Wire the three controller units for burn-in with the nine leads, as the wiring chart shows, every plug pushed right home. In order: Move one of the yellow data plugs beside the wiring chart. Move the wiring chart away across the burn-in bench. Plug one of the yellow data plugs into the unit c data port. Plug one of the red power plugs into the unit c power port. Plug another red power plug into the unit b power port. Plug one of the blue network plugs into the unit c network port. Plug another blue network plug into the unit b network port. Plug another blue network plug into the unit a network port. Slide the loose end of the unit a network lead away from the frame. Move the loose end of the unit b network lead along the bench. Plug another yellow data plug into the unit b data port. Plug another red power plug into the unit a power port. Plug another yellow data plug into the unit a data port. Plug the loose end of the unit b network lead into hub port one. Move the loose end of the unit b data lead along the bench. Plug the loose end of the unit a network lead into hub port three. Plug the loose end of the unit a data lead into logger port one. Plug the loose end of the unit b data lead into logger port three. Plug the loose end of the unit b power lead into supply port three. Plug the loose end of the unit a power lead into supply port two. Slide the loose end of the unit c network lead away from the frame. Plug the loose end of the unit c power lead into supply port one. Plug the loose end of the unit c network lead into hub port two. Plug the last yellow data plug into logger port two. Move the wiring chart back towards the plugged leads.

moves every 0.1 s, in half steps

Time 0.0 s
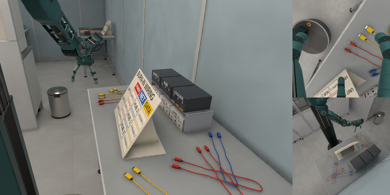C525 R412610540500600500593500537148t500416653i573542653m427542653e417550481

hold
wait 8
R504506495503498499500
R521532473514484490500t500506500i495497500m505497500
R540560446528468479500t500512500i490494500m510494500
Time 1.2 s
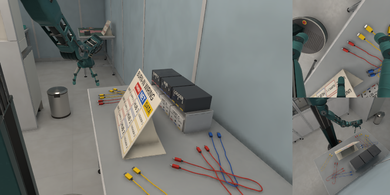C525 R415615537504600507590493544145t500419653i570540653m430540653e417553478

R553564431534458473500i490494500m510494500
R556548428532454472500t500509500i491495500m509495500
R556532428527452473500t500506500i491495500m509495500
R557522426520450475500t500505500i491495500m509495500
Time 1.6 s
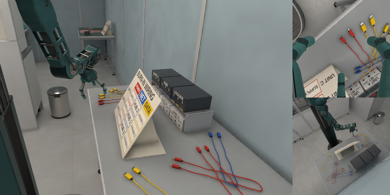C525 R427624522516593532567466566118t500431653i558533653m442533653e414567454

R555514427516446476500t500505500i491495500m509495500
R553506425512444476500t500507500i491495500m509495500
R548502421507444479500t500508500i490494500m510495500
R545500418500442481500t500508500i490494500m510494500
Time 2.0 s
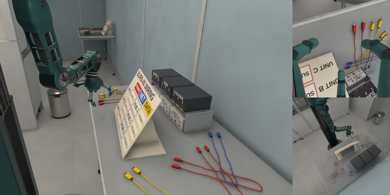C525 R438625507513588546530453583096t500439653i547527653m453527653e411572436

R539500416494442486500t500508500i490494500m510494500
R536502413489442488500t500508500i490494495m510494495
R533506410483442493500t500508499i490494490m510494490
R530506407480442498500t500508499i490494486m510494486
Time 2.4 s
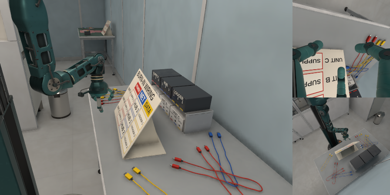C525 R445625488500591541490459591069t500449652i534520646m466520646e408573425

R525506401476444503500t500511496i490494488m510494488
R522506396472448508500t500512492i490494492m510494492
R519504393469450513500t500511490i490495497m510494497
R515502392469450518500t500512488i495497499m505497499
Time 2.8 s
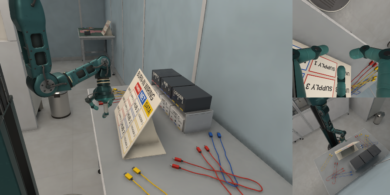C525 R449626465482596520458474587042t500463644i522513637m478513637e405573423

R512498388469452524500t500511491i496498500m504497500
R510494394471458526500t500509495i498499500
R507494433479474519500t500506498
R503498476t500505500
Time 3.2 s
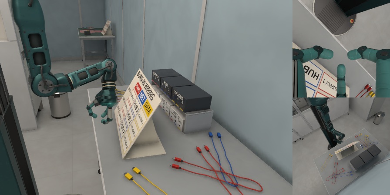C525 R450625447465594498441480578031t500474637i520511637m480511637e406573424

R501500498t500499501
Rt500500499i496497498m504498498
Rt500502500i499500500m501500500
Rt500504498i497498498m503498498 B500500494
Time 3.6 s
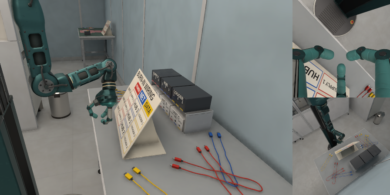C525 R450625447465594497441480578027t500476636i518510636m482510636e406573424

Rt500503500i502501501m498501501 B501500484
B501500471
B502500460
B502500449
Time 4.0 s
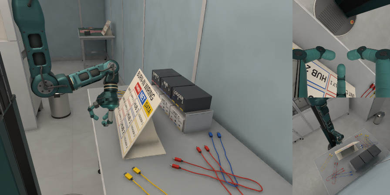C525 R453625441465594500448480583028t500478636i519511636m481511637e407573423

B503500440
B503500433
R500500498 B503500427
B503500422
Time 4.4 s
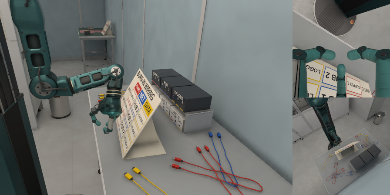C525 R458625428466594507466480592028t500478636i519511637m481511637e409573419

B504500419
B504500418
B504500418
B503500421
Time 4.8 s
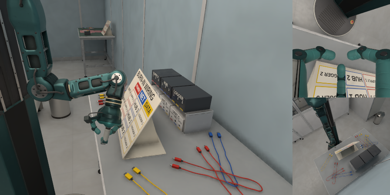C525 R460625412469594515488480597028t500478636i519511637m481511637e410573415

R500500500 B503500426
B503500432
B503500440
B502500449
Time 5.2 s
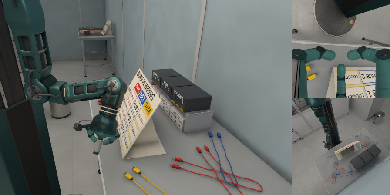C525 R459625399472594521507480598028t500478636i519511637m481511637e410573411

B502500459
B501500470
B501500482
R501500502
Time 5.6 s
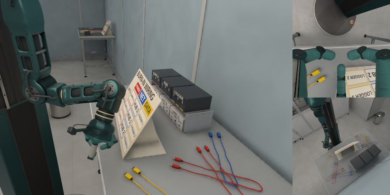C525 R457625394474594523514480597028t500478636i519511637m481511637e410573409

hold
R501500502
hold
hold
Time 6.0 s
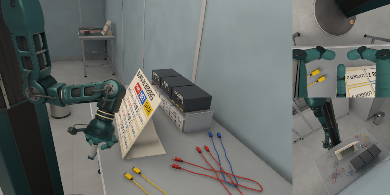C525 R458625394474594523514480597028t500478636i519511637m481511637e410573409

R542504485498504510500
R582508468498508522500
R607510459499510523500
R605520458499510519500
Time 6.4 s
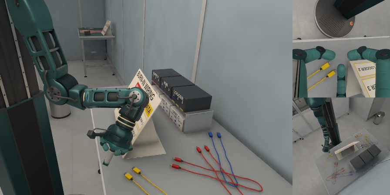C525 R473627388463590524522483596028t500478636i519511637m481511637e430571405

R596536463500506509500
R583552469501502497500
R567570478502498487500
R555576484504494482500
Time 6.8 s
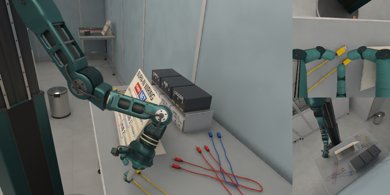C525 R490639383465590526522481596028t500478636i519511637m481511637e453562399

R534554491501496486500
hold
hold
hold
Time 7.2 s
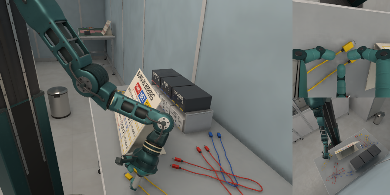C525 R494643382468591526520480596028t500478636i519511637m481511637e457559398

hold
R498502501
R495510507500502500500
R485522519500508500500
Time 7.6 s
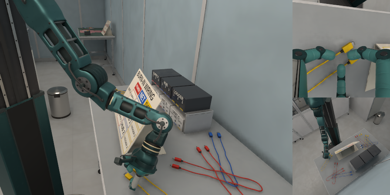C525 R493645383469591526521480596028t500478636i519511637m481511637e457559398

R476528527500510500500
R474526527502510499500
R480520522
R486516516
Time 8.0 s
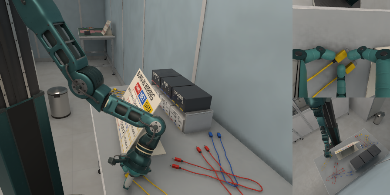C525 R488650388471591528527479594028t500478636i519511637m481511637e453562400

R491512509
R496510505
hold
R493506504499500503500
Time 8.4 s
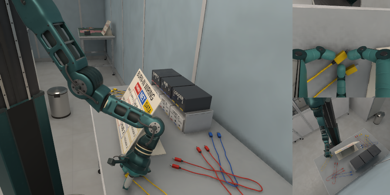C525 R488651388472592529527479594027t500478636i519511637m482511636e453562400

R493506504
hold
hold
hold
Rm499501502
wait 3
Rt500500501
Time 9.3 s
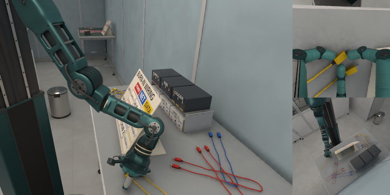C525 R488651388472592528527479594028t500478636i519511637m481511636e453562401

hold
R496504505
R497504506t500502501i498499500m501499501
Rt500505500i496497500m504498500
Rm504498500
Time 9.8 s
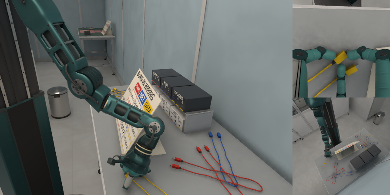C525 R488651388472592528527480594025t500480637i518510637m482510637e453562401

Rt500505500i495497500m504497500
Rt500504500i495497500m504497500
Rt500499500m500500499
Ri495497500m500500499
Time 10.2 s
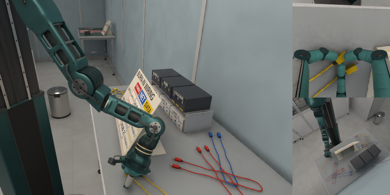C525 R488651388472592528527480594017t500483638i513507637m483510637e453562401

Ri495497500
hold
Ri496497500m500500501
Ri496498500
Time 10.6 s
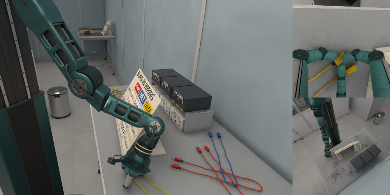C525 R488650389472592528527480594015t500482637i508505636m483510637e453562401

Ri496498500
Ri496498501
hold
Ri496498501
hold
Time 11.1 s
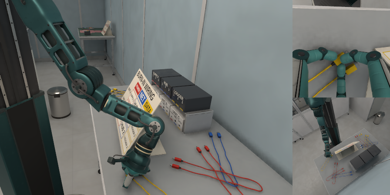C525 R488650389471592528527480594013t500482637i506503635m482510637e453562401

Ri497498501
hold
Ri497498502
hold
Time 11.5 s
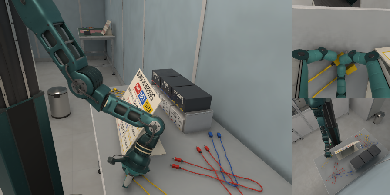C525 R488650389471592528527480594012t500482637i503502634m482510637e453562401

hold
Rt500501499i500500502m501499499
Rt500505497i497498498m506496496
Rt500509495i493496494m511493492
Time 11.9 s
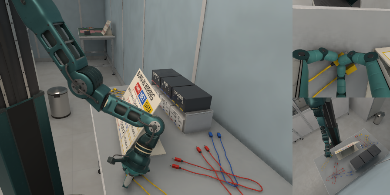C525 R488650389471592528527480594009t500483636i502501633m483510636e453562401

Rt500511493i489494490m515491489
Ri491495493
Rt500511493
Rt500512493i498499500
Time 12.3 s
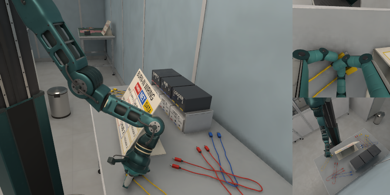C525 R488651389471592528527480594013t500484636i492495625m483510636e453562401

hold
hold
hold
Rt500512493m516491490
hold
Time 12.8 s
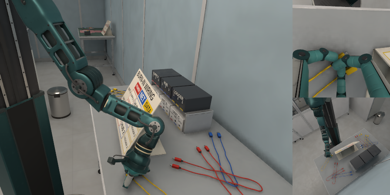C525 R488651389471592528527480594013t500484636i492495626m483510636e453562401

hold
hold
hold
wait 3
R486486503502504499500
